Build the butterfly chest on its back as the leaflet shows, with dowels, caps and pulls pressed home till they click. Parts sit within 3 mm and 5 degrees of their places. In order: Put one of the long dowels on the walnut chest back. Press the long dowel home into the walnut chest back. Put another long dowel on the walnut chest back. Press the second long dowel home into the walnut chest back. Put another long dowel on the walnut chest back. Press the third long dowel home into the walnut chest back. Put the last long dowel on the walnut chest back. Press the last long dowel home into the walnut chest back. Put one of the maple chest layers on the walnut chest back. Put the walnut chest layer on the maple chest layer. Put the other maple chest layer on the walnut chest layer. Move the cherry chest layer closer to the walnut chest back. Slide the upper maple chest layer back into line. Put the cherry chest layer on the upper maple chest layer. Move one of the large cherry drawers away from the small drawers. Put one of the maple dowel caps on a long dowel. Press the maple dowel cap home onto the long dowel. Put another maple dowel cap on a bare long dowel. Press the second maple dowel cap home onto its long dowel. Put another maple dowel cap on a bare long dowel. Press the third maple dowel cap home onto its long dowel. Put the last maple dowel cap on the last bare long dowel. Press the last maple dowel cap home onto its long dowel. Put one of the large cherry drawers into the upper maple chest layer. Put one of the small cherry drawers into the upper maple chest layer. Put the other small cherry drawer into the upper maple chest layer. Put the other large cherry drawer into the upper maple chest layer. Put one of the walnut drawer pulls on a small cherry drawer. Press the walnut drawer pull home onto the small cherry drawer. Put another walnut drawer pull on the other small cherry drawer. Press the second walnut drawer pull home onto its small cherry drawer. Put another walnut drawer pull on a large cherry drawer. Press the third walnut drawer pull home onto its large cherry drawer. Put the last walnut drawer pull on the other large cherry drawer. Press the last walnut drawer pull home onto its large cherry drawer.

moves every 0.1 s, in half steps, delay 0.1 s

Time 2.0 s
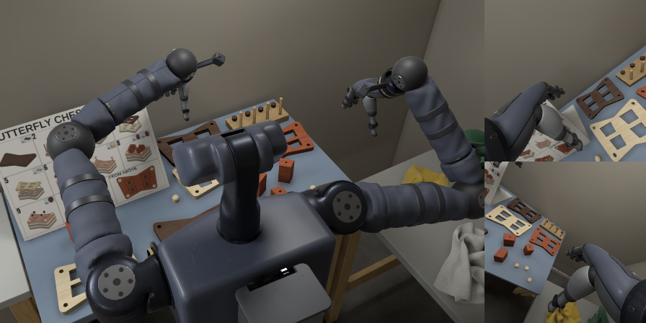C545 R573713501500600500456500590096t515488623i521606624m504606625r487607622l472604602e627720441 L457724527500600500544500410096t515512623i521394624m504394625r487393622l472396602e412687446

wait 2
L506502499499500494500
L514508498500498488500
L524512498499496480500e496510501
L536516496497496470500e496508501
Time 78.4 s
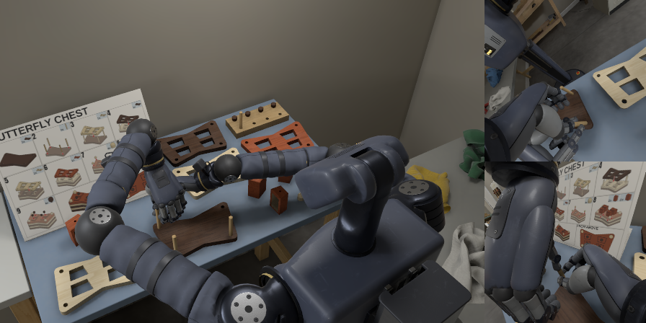C545 R445774473451562439423501563000t515535625i516556626m507544567r490541559l479540554e567752502 L448765466492599512442486580032t514477624i521430625m504430625r488429622l473428609e431708407

R496504501 L495540497t502499501
L496540499
hold
Lt503497501
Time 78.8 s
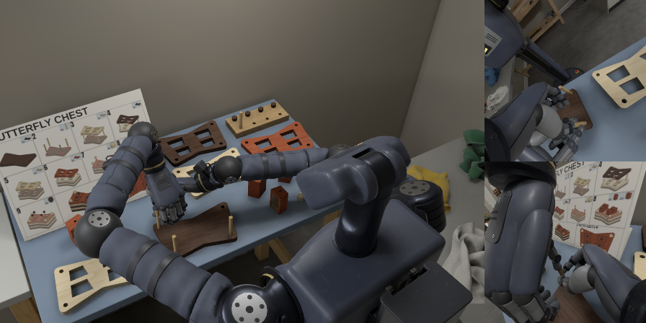C545 R445774473450562439423500563000t515537624i516557627m507544567r490541559l479540554e566752502 L448766466491599514442484580034t514479624i521430625m504430625r488429622l473428609e430708406

Lt503496501
hold
Lt503495501
Rt502504499r499501500 Lt504494501
hold
Rt501503499i501492498 Lt504494501
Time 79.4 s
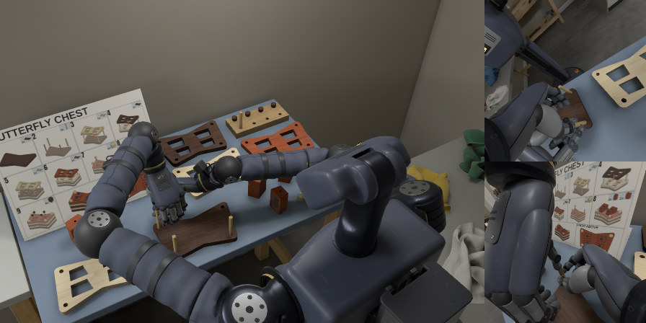C545 R445774473450562439423500563000t515537624i516557627m507544567r490541559l479541554e566752502 L448766466491599514442483580034t514478625i521430625m504430625r488429622l473428609e430708406

R496504501t500501500i500497500r501500500 Lt504493500
Rt500499500i500501500 L494538499
Rt500497500i500501499 L494526501
R496502503t500496500i500503499 L496510503t503492499e509500517
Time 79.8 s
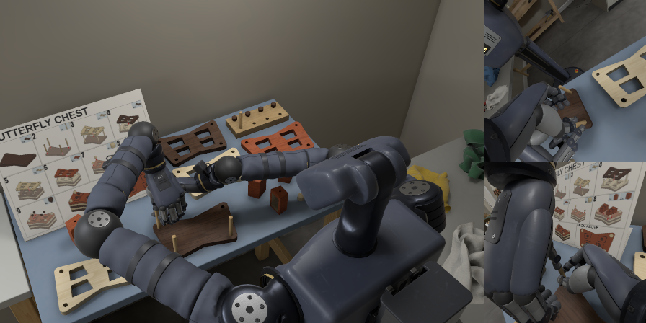C545 R445774473450562439423500563000t515536624i515559627m507544567r491542559l479541554e566752502 L448766466490599514442483580033t515478625i521430625m504430625r488429622l473428609e430708406

R496492503t500495500i500505499 L496492503
R498478502t500492500i499511498m500500503r499500502l500500502e499480508 L498472498
R503460504t500495500i499508499m500500505r499500503 L500458486t499499500
R509452507i500503499m500500505r499500503 L499458472t497504500
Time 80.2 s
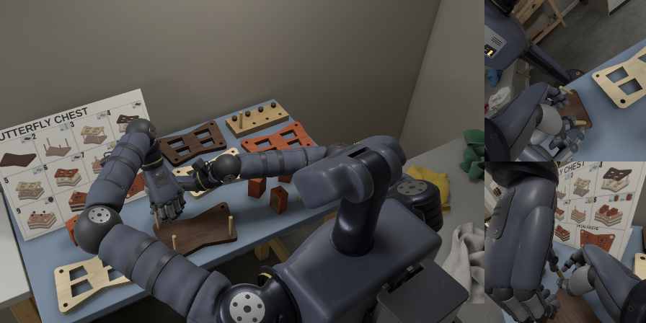C545 R444771474451562439423501563010t515529624i515565626m507544568r490541561l479540555e566749503 L447762466493599510442487581026t518471624i521430625m504430625r488429622l473428609e430705406

R519458517i500499500m500499503l500500502 L498468466t497505500
R523470529m499500502r500500502 L497476472e492476475
R516484524m499500502r500500502l500500502 L498488486
R508496509r500500502
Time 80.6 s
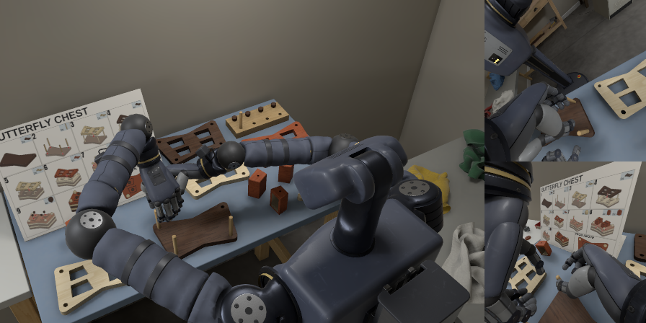C545 R448763478451562439423501563012t515528624i515566626m506543573r490541563l478540557e570745506 L447755459493599510442487581031t515476624i521430625m504430625r488429622l473428609e429701401

Rl500499501
Rr500499501 L500500498
Rr500499501
Rl501499501
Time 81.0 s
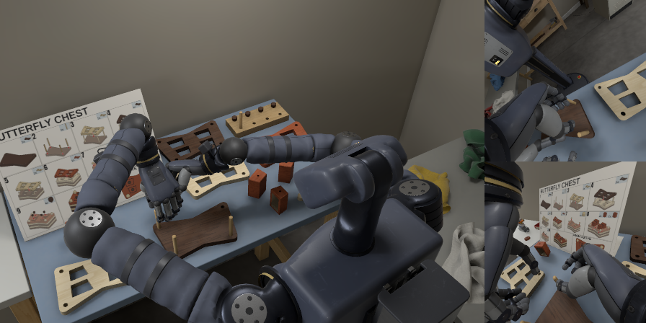C545 R449763478451562439423501563012t515528624i515566626m506543574r490541565l478540559e570745506 L447755459493599510442488581031t515476624i521430625m504430625r488429622l473428609e429701401

hold
hold
L499510508
L501518516
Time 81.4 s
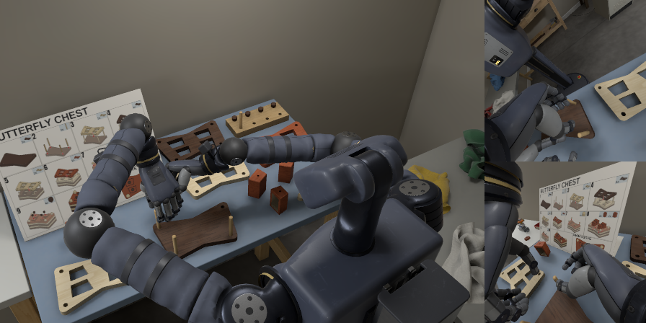C545 R449763478451562439423501563012t515528624i515566626m506543574r490540566l479539560e570745506 L447755459493599510442488581031t515476624i521430625m504430625r488429622l473428609e429701401

R500500500 L502524522
L502526524
L502528524
L501530520
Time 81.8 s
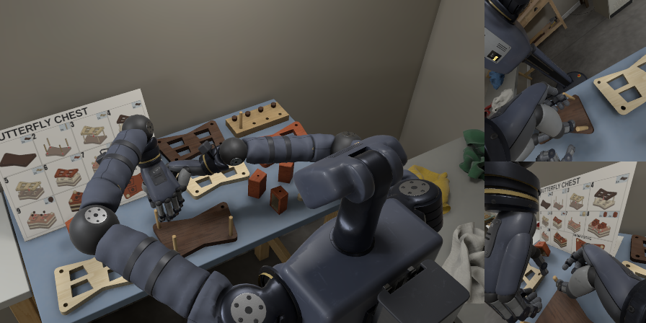C545 R449763478451562439423501563012t515528624i515566626m506543574r490540566l479539560e570745506 L447760464493599510442488581031t515476624i521430625m504430625r488429622l473428609e431705406

L500528512
L501524504
L500520500
L500514500e500502500
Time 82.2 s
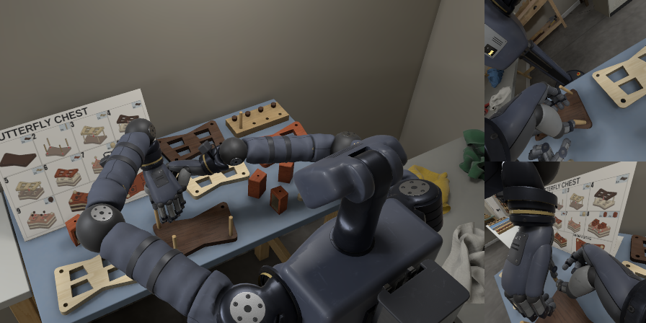C545 R449763478451562439423501563012t515528624i515566626m506543574r490540566l479539560e570745506 L447766467493599510442488581031t515476624i521430625m504430625r488429622l473428609e431707408

L502514500e500502502
Le501504504
L500512502
L500512502
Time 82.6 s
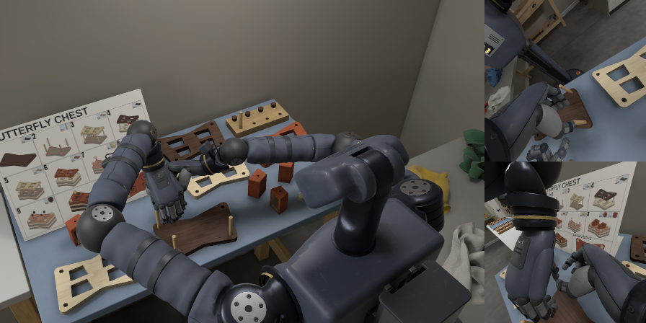C545 R449763478451562439423501563012t515528624i515566626m506543574r490540566l479539560e570745506 L448766467492599511442487581032t514476624i521430625m504430625r488429622l473428609e431707408

hold
Lt502500501
hold
hold
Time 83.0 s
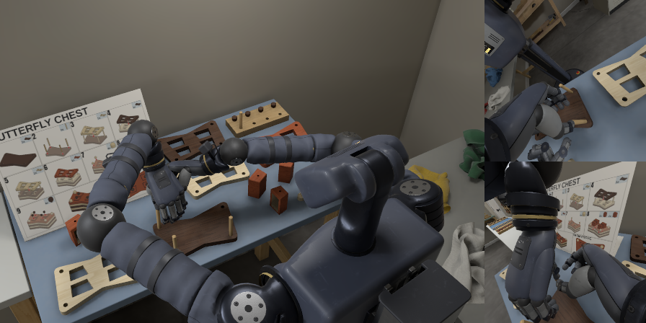C545 R449763478451562439423501563012t515528624i515566626m506543574r490540566l479539560e570745506 L448766467492599511442487581032t514477624i521430625m504430625r488429622l473428609e431707408

L498492500
L498474498
L498462486
L497458470e489474471
